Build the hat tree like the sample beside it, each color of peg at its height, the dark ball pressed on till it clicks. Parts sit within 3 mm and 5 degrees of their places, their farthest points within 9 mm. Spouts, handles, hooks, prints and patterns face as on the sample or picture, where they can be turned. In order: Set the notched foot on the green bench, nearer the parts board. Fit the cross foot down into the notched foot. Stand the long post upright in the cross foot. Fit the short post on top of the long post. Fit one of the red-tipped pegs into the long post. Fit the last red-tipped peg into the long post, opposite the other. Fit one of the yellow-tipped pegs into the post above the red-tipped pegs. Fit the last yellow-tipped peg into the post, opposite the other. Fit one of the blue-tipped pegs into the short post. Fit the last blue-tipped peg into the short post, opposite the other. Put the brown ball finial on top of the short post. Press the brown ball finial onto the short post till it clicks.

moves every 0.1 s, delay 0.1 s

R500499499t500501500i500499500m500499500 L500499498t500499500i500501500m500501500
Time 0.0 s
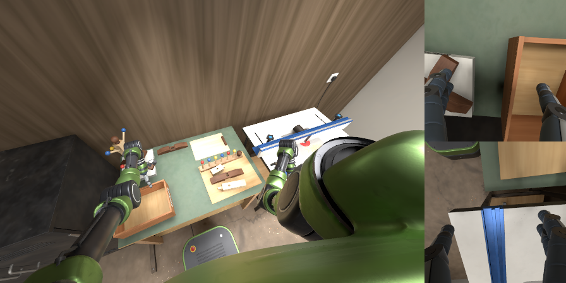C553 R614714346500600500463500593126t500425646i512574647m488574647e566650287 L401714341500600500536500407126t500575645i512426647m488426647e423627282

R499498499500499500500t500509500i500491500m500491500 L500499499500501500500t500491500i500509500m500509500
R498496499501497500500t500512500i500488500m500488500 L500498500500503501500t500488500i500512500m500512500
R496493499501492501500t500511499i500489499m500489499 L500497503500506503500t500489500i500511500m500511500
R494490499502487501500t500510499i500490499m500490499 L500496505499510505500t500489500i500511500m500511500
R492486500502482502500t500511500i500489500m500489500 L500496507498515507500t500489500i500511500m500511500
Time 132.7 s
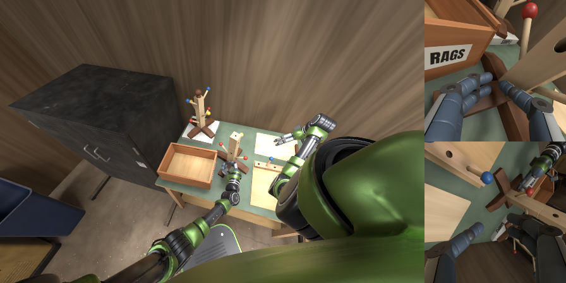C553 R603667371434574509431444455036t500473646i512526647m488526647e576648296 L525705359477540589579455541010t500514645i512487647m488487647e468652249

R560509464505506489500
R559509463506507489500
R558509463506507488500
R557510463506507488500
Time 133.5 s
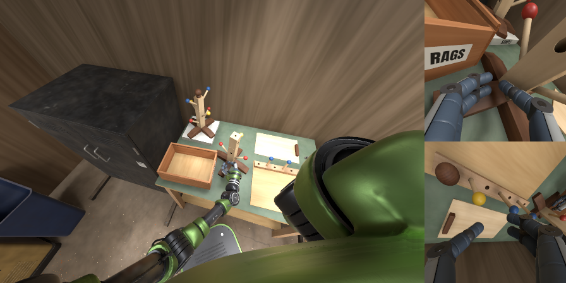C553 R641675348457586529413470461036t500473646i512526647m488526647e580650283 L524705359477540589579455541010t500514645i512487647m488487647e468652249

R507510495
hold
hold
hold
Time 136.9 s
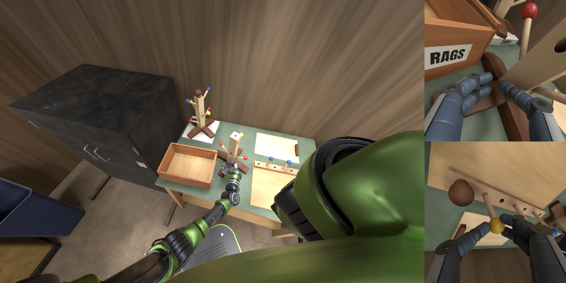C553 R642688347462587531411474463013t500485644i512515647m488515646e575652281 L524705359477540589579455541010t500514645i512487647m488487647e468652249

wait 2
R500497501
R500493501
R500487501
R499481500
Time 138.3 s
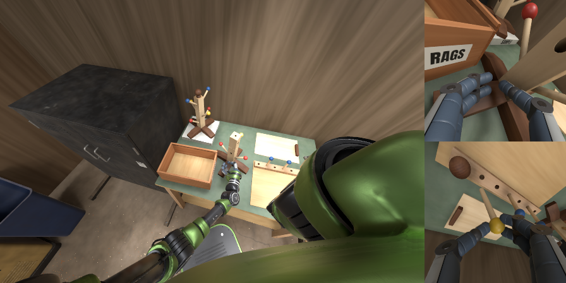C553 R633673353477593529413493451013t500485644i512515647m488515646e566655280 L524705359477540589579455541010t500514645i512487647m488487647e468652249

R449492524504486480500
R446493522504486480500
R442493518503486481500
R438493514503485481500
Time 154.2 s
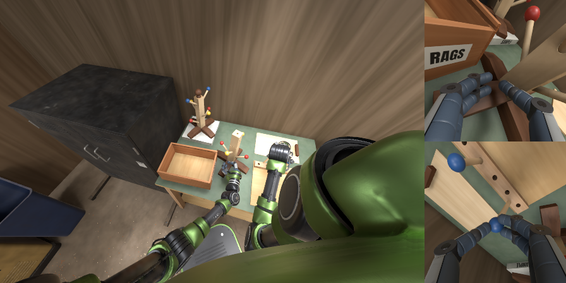C553 R589675363509594533424528441010t500486643i512513646m488514646e545658258 L525705359477540589579455541010t500514645i512487647m488487647e468652249

R470469537493493490500
R463470544492493489500t500513495i500488494m500484492
R458471548492493489500t500512496i500489495m500485493
R454472548492493489500t500511496m500486493 Lm500485503
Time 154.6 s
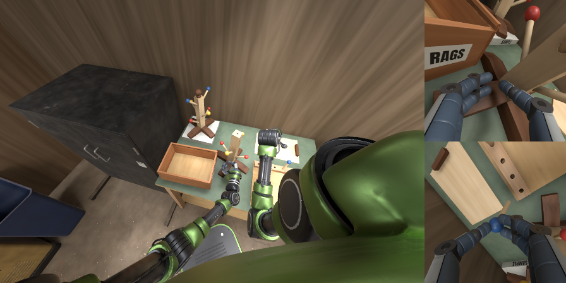C553 R578665376518595525433531433010t500486643i512512646m488514646e548658275 L525705359477540589579455541010t500514645i512487647m488487647e468652249

R452473548492493489500
R450475546492494488500
R449476545492494488500
R447477543493494488500
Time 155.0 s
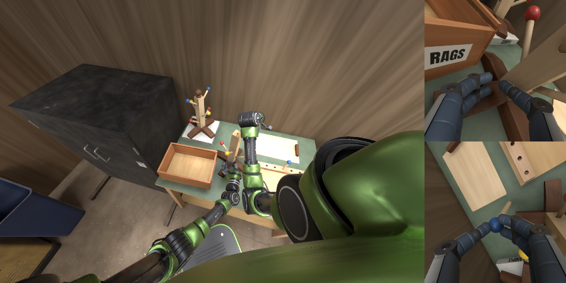C553 R562656392530594518443533425011t500485643i512512646m488514646e543653295 L525705359477540589579455541010t500514645i512487647m488487647e468652249

R445477541493495488500t500513495i500488494m500484493
R442479536492495488500t500516494i500486494m500482492
R439481531492496487500t500518492i500484492m500480490 Lm500484504
R437483524491496486500
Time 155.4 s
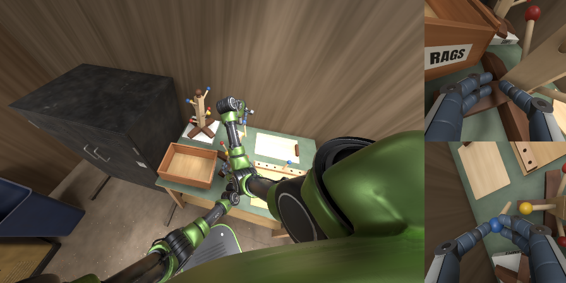C553 R546650404541590512451533419010t500486643i512512646m488514646e536647308 L525705359477540589579455541010t500514645i512487647m488487647e469652249

R436485516489497486500t500517493
R436487505487499485500t500516493i500483492m500479490
R438489495486500484500
R444491486485501483500
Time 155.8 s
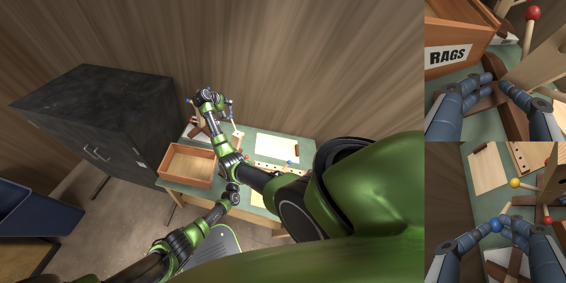C553 R524645409556583501459529414010t500486643i512512646m488514646e522636319 L525705359477540589579455541010t500514645i512487647m488487647e469652249

R450494480484502483500
R460497477485504484500
R469500476486504486500
R480502479488504488500
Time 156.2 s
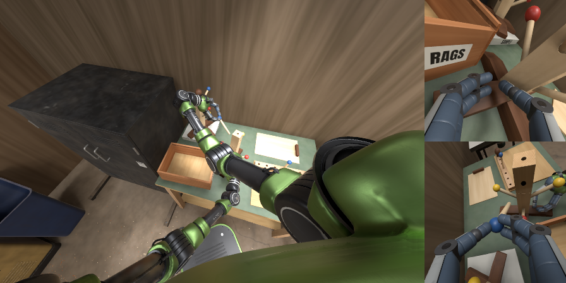C553 R507643400572568486463521410010t500486643i512512646m488514646e509626322 L525706357476540588579455542010t500514645i512487647m488488647e470652246

R489503483491503491500
R496504489494502494500
R499503494497501497500 Lm500483504
Rt500515494m500478489
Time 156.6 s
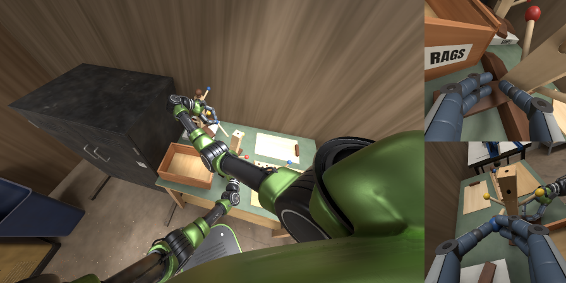C553 R503644394578558477462516409000t500495639i512502641m488502641e504622322 L525706357476540588579455542010t500514645i512487647m488488647e470652246

R501501499499500499500t500512495i500493498m500493498
Rt500491506i500507505m500508506
Rt500494506i500505505m500506506
Rt500496505i500502504m500502504
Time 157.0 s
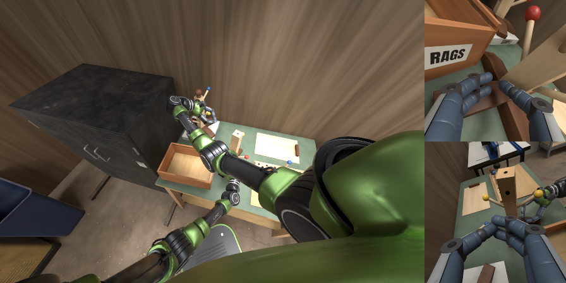C553 R504644396578557475460515410000t500491644i512506645m488506645e504622324 L525705359477540589579455541010t500514645i512487647m488487647e469652249

Rt500501501i500498501m500498501 L500500500500500500500
Rt500504500i500497500
Rt500508496i500494497m500494497
Rt500516492i500488494m500487494
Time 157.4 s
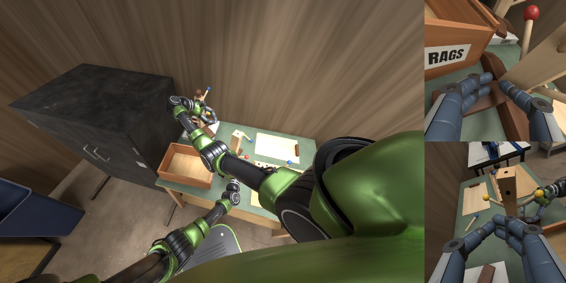C553 R504644396578557475460515409000t500493645i512504646m488505646e504622324 L525705359477540589579455541011t500514645i512487647m488485648e469652248

Rt500522486i500482490m500481490 Lm500487503
Rt500519489i500484492m500484492 Lm500488502
Rt500512494i500490495m500490495 Lm500489502
Rt500505498i500496498m500496498 Lm500490502
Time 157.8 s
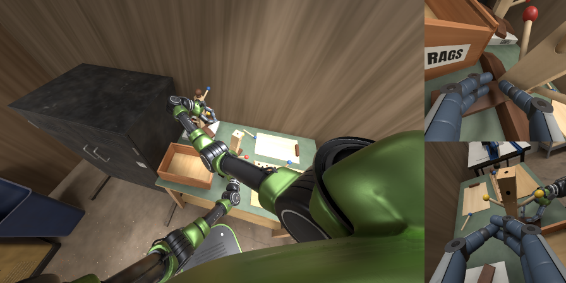C553 R505648394579557476461515409000t500497643i512501645m488501645e505626322 L527709357476540589579454542012t500514645i512487647m488483648e471656246

R501500500t500502499i500498499m500498499 L498503498m500491502
R505502501501501501500t500493501i500507501m500507501 L498505498m500492502
R512504504502502503500t500482502i500518502m500518502 L498507498m500493502
R522508509503503506500t500479502i500522502m500522502 L498508499m500493502
R533513514504504509500m500517501 L499509499m500493502
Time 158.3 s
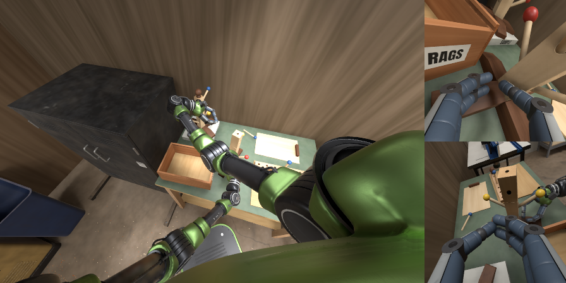C553 R507649395577559476460516410009t500486645i512512646m488512647e508627322 L527709357476540589579454542011t500514645i512487647m488484647e472656246

R545518520505505512500i500508500 Lm500493502
R554522523506506514500m500503499 Lm500493502
R560523525508506515500 Lm500493502
R562524525508506516500t500501500m500499500 Lm500494502
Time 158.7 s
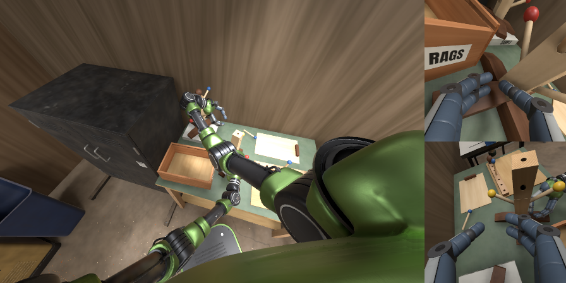C553 R520651402566571476453515413033t500474645i512524647m488524647e517627325 L525705358475540588579455542011t500514645i512487647m488486647e471652247

R564524524509506516500
R564525523509506517500
R564526522509506517500 Lm500494502
R564527521509506517500 Lm500495502
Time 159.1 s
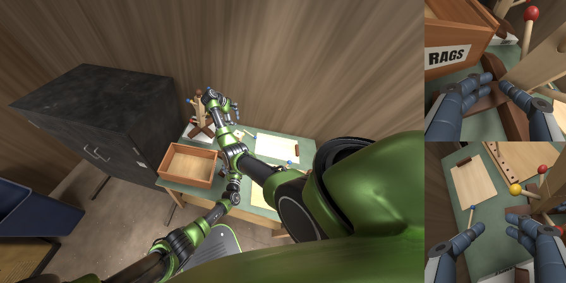C553 R541660411549584479443513419031t500475645i512524647m488523647e531631327 L525705358475540588579455542010t500514645i512487647m488486647e471652247

R563529519509506517500
R562533516510506516500
R559537514511506515500
R554543511512506514500 Lm500495502
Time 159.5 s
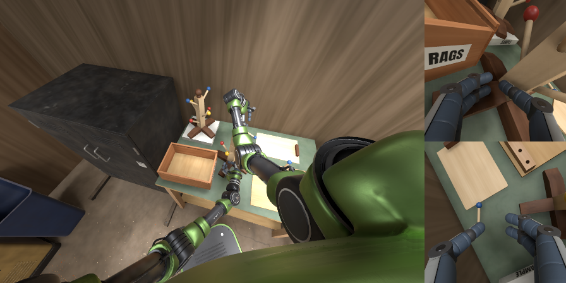C553 R563671419530594485434509425031t500475645i512524647m488523647e544633329 L525705359477540589580456541010t500514645i512487647m488486647e469652249

R548548508512505512500
R540553505512505510500
R531555503512504507500 Lm500496502
R522554501511503505500
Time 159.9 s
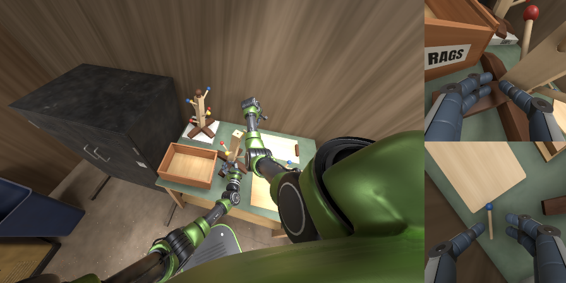C553 R579688422516599497428509431031t500475645i512524647m488523647e552636325 L525705359477540589580456541010t500514645i512487647m488486647e469652249

R514547500510502503500 Lm500496501
R508537499507502501500
R504524500505501500500
R501514500
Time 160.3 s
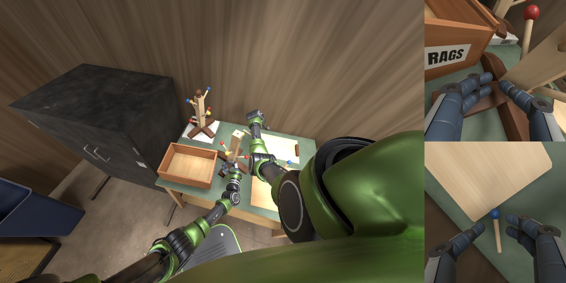C553 R584703422512599506426514434031t500475645i512524647m488523647e554638322 L525705359477540589580456541010t500514645i512487647m488487647e469652249

R500507499
hold
hold
hold
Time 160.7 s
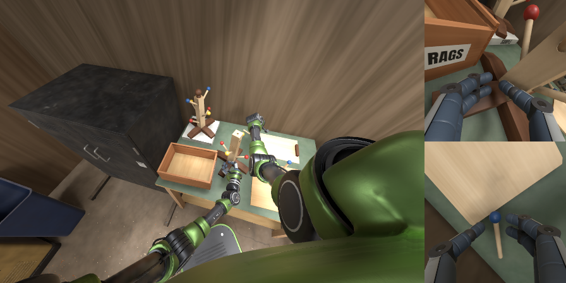C553 R584706422513599508426515435031t500475645i512524647m488523647e554638322 L525705359477540589580456541010t500514645i512487647m488487647e469652249

R501502501 Lm500495502
R501505503
R502510504
R503515505
R503519505
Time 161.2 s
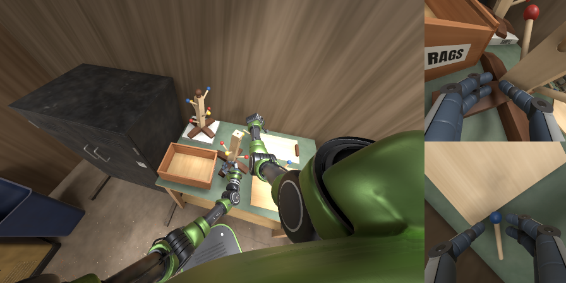C553 R584708423513599508426515435031t500475645i512524647m488523647e554636324 L525705359477540589580456541010t500514645i512487647m488487647e469652249

R503520503500500499500
R502517501
R501512500
R500506500
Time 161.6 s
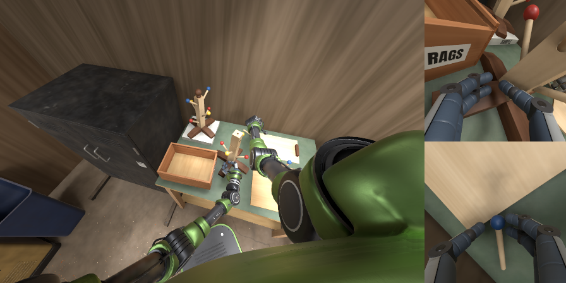C553 R585714424513599508426515435031t500475645i512524647m488523647e555633328 L525705359477540589580456541010t500514645i512487647m488487647e469652249

hold
hold
hold
R500501499t500504500i500495500m500495500
Rm500494500
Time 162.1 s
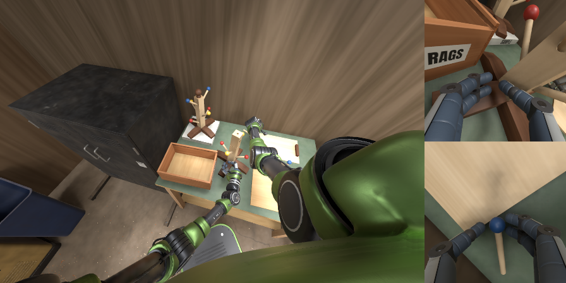C553 R585715424513599508426515435031t500476645i512524647m488523647e555633328 L525705359477540589580456541010t500514645i512487647m488487647e469652249

Rt500504500i500495500m500494500
Rt500504500i500495500m500494500
Rt500504500i500495500m500494500 Lm500494502
Rt500504500i500495500m500494500 Lm500494501
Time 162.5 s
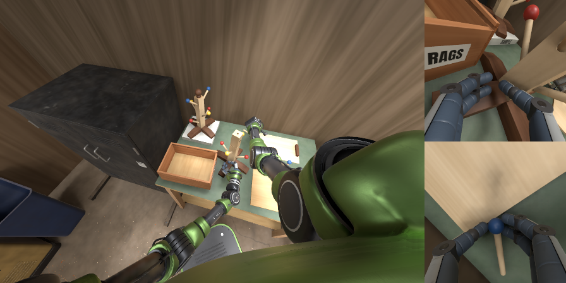C553 R585716424513599508426515435018t500481645i512517647m488516647e555633328 L525705359477540589580456541010t500514645i512487647m488487647e469652249

Rt500499500i500494500m500499499
Rt500505498i500496498m500494497
Rt500515494i500490496m500487495 Lm500494502
Rt500520491i500488494m500485494
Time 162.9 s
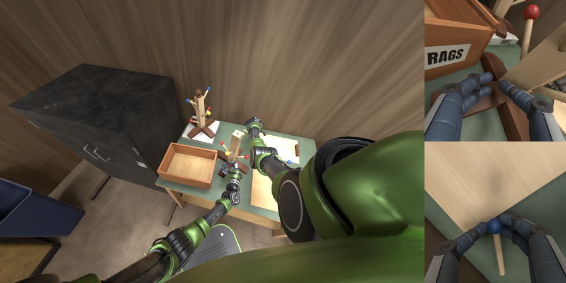C553 R585716424513599508426515435015t500482645i512514647m488514647e555633328 L525705359477540589580456541010t500514645i512487647m488487646e469651249

Rt500518493
hold
Rt500516494i500487495
hold
R500499500
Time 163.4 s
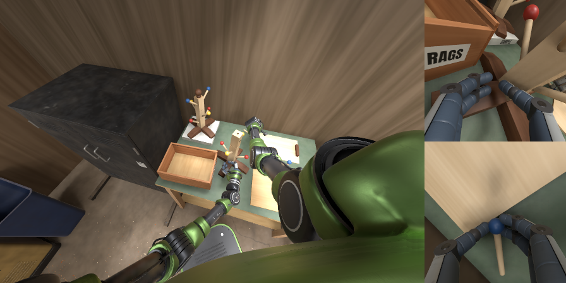C553 R585716424513599508426515435014t500484644i512514646m488514647e555633328 L525705359477540589580456541010t500514645i512487647m488487646e469651249

R500497500
R500493500
R500489499
R501483499501500500500
R502478497502499499500
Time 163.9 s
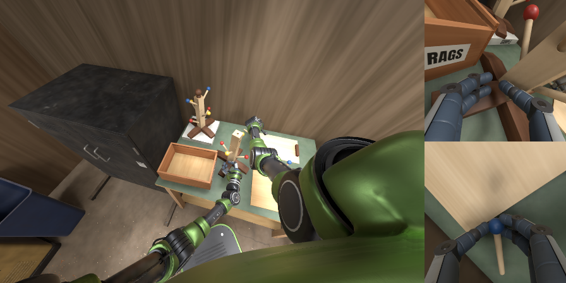C553 R585713424513599508426515435014t500484644i512514646m488514647e555635326 L525705359477540589580456541010t500514645i512487647m488487646e469651249

R505475491504498498500
R509473484507497495500 Lm500495503
R512472474510496492500t500517493i500486494m500484494
R514470463513494489500t500519491i500484493m500482492
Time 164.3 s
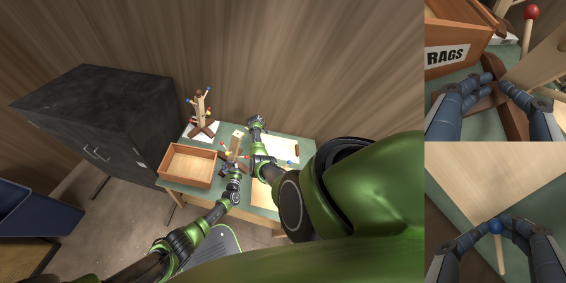C553 R587705421517598514428522434014t500484644i512514646m488514647e554643314 L525705359477540589580456541010t500514645i512487647m488487647e469652249

R513468454514493487500t500521490i500482492m500480492
R509466447514493484500t500522489i500481492m500480491 Lm500494502
R502464444514494482500
R494462443512494482500m500479491
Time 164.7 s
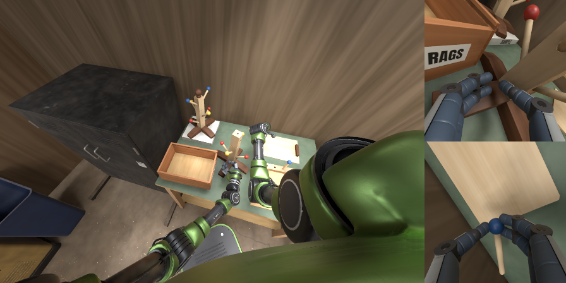C553 R592693406530590531439543434013t500484644i512514646m488514647e551655288 L525705359477540589580456541009t500514645i512487647m488488647e469651250

R487459445511495481500
R482457447509496481500
R478456449508497481500 Lm500493501
R476455451508497481500
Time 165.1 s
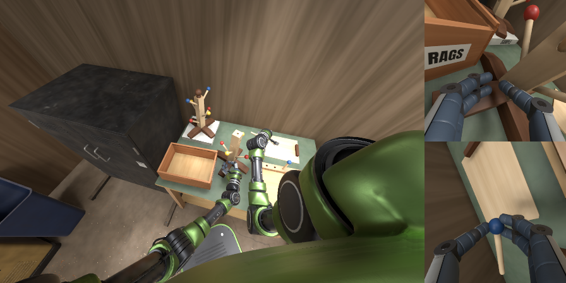C553 R588679388546577544454563437013t500484644i512514646m488514647e547658264 L525705360477540589580455541009t500514645i512487647m488488647e469651250

R475455452508497482500
R475454452508497482500
R474455453507496482500
R474456453507494482500
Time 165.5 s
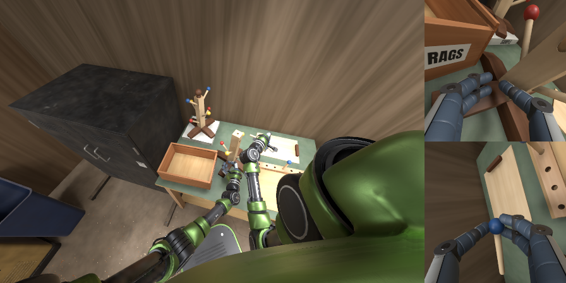C553 R579663371559561552471577442013t500484644i512514646m488514647e549656245 L525705360477540589580455541009t500514645i512487647m488488646e469651250

R473461456508492483500
R472467460508491484500 Lm500492502
R473475467507490486500
R475483476505491489500
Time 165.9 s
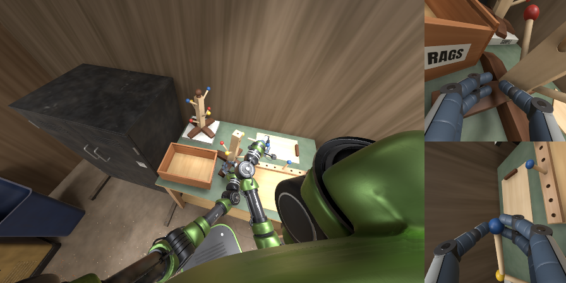C553 R570649356565544562492585448013t500484644i512514646m488514647e558651230 L525705360477540589580455541009t500514645i512487647m488488646e469651250

R480491485503493493500
R486497493502495496500
R492500497t500516494i500485493m500483493
Rt500514495i500486494m500484493
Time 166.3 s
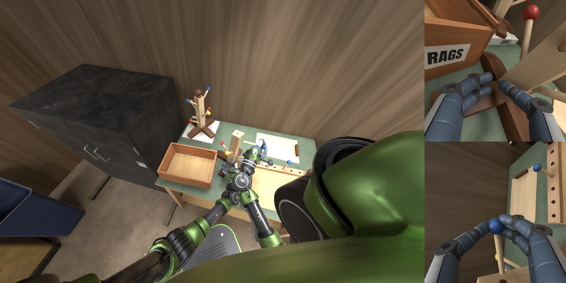C553 R564646351563537568503587451013t500484644i512514646m488514647e564649226 L525705360477540589580455541010t500514645i512487647m488487646e469651250

hold
Rm500485494
R500501501
hold
hold
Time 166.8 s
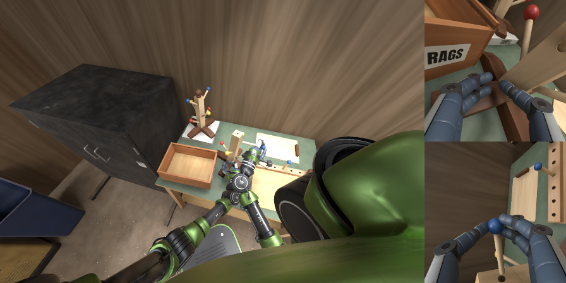C553 R563646351562536569504587451014t500484644i512514646m488514647e565648226 L525705360477540589580455541010t500514645i512487647m488487646e469651250

hold
R498500502
R497500503500499500500 Lm500492503
R495501504500498500500
R493501505
R492502506500498500500 Lm500492502
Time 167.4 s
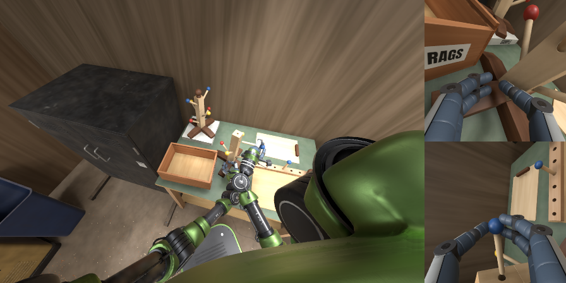C553 R562646352562536570504587451014t500484644i512514646m488514647e565649227 L525705360477540589580455541010t500514645i512487647m488487647e469651250

R492502506
R492502505499499500500
R492501504498500499500
R491499503498500498500 Lm500491502
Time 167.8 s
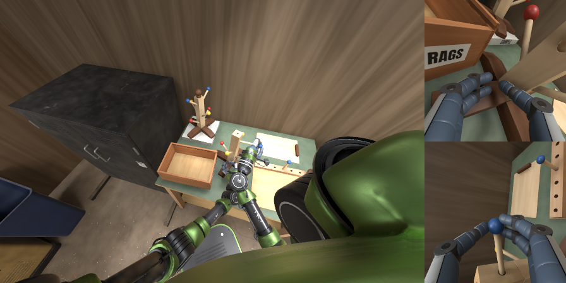C553 R559647354561536571505587451014t500484644i512514646m488514647e565650229 L525705360477540589580455541010t500514645i512487647m488487647e469651250

R491497503498500497500
R490496503498500496500
R491496503497501496500
R492497502t500516494i500485494m500484494
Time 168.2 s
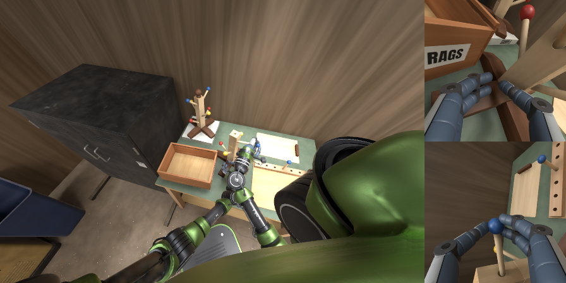C553 R556645354562536570508585449014t500484644i512514646m488514647e565651233 L525705360477540589580455541010t500514645i512487647m488487647e469651250

R493498502498500498500t500518492i500483492m500482492
R494499502t500521491i500481492m500480492
Rt500522490i500481491m500480491
hold
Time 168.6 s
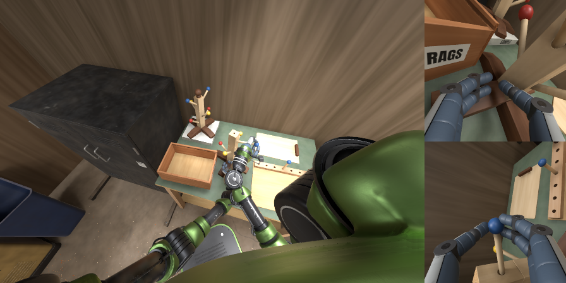C553 R555644354564535568510584447013t500484644i512514646m488513647e565652235 L525705360477540589580455541010t500514645i512487647m488487647e469651250

Lm500492502
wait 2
R497501503499499499500t500528485i500476488m500475487
R496500503498499498500t500529484i500475487m500474486
R495498503497499497500i500474487
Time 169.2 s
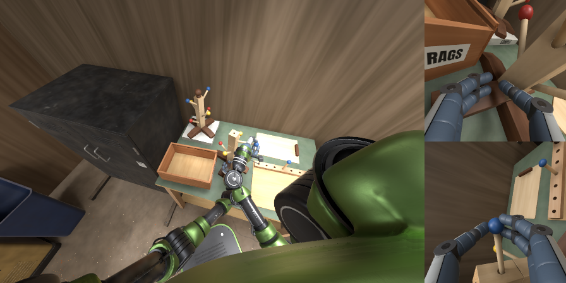C553 R554644355564535568511584446012t500484644i512514646m488513646e565652235 L525705360477540589580455541010t500514645i512487647m488487647e469651251

R493497504497500496500
R493497505496500495500
R493497506496500494500
R493497506495499494500
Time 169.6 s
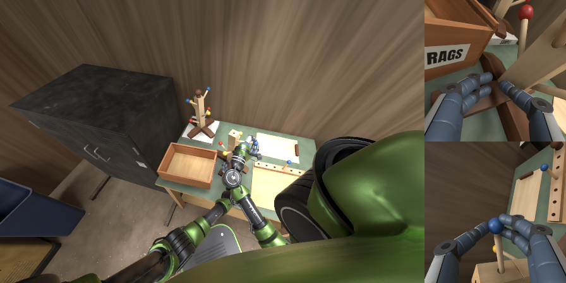C553 R553642355567534566516581443012t500484644i512514646m488513646e564652237 L525705360477540589580455541010t500514645i512487647m488487647e469651251

R492497506495499494500
R492497506495499494500 Lm500493502
R492498506496499495500
R492499506496499495500
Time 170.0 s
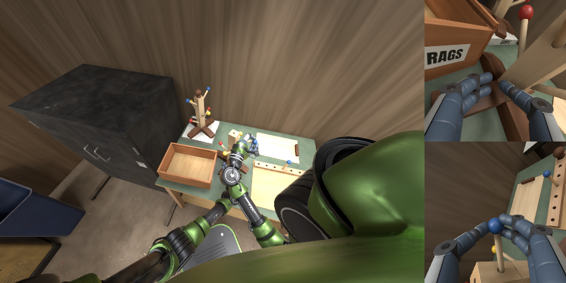C553 R552641356569533565522576439012t500484644i512514646m488513646e563653239 L525705360477540589580455541010t500514645i512487647m488487647e469651251

R492499506496499495500
R491499507495500494500
R491500507495500495500
R491501508495499495500
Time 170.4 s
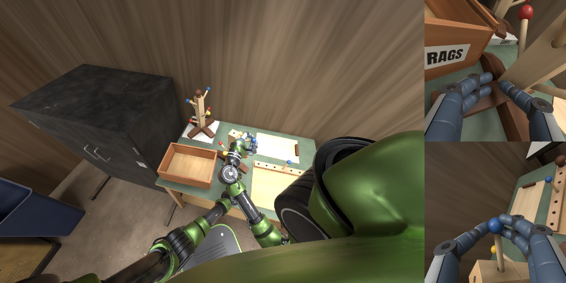C553 R550639357571531563526572436012t500484644i512514646m488513646e562654241 L525705360477539589580455540010t500514645i512487647m488487647e469651251

R490502508496499495500 Lm500493501
R489503508496499495500
R499501502500500500500t500530483i500475488m500474487 L499501501500500500500
hold
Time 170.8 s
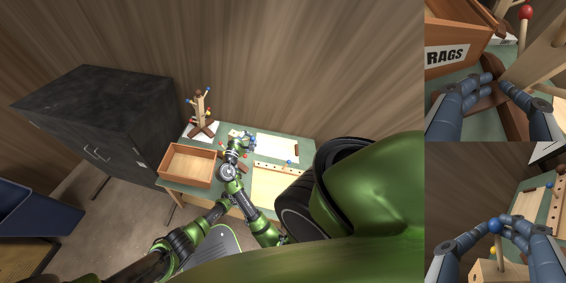C553 R549638359573529562530568433012t500484644i512514646m488513646e561655245 L525705361477539589580455540010t500514645i512487647m488487646e469651251

Lm500493502
L498501501
hold
Lm500496502
Lm500496501
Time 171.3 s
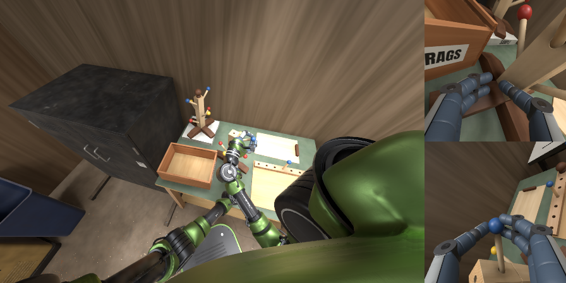C553 R550638358572530562529569434012t500485644i512514646m488513646e561655243 L525705360477539589580455541011t500514645i512487647m488485647e469651250

R496502502 L498503500m500497501
R493503504 L498505500
R490503506 L498507500m500498501
R489504508 L498509500
R490504508 L498509500m500498501
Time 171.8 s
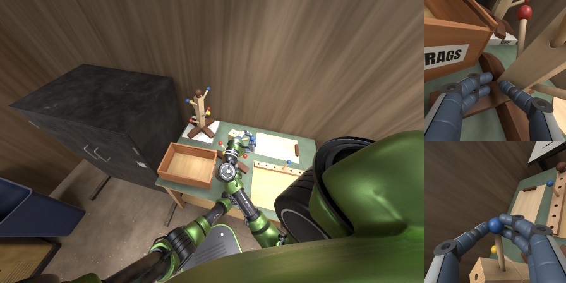C553 R548638359573529562529569433012t500485644i512514646m488514647e560655245 L525705361477539589580456540010t500514645i512487647m488486647e469651251

hold
Lm500497501
R497504504
L499508500
Lm500496501
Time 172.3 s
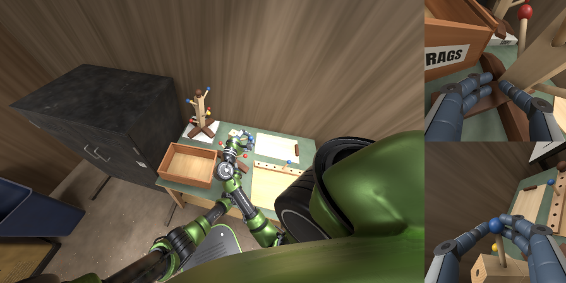C553 R547639360573529562529569433012t500485643i512514646m488514647e560656247 L525706361476539589580456540009t500514645i512487647m488488647e470651252

R497504504
R496505506
R495506508
R494507509
R494507509 Lm500495501
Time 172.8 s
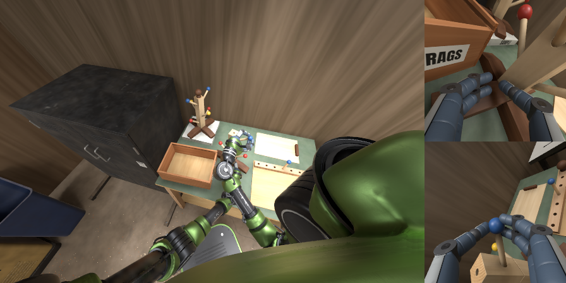C553 R546639361573529562529569433012t500485643i512514646m488514647e559656248 L525706361477539589580456540009t500514645i512487647m488488647e470651252

hold
Rt500529484m500472485
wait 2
R499500502t500520491i500483493m500481492 Lm500494502
R502496500t500505499i500496499m500495499
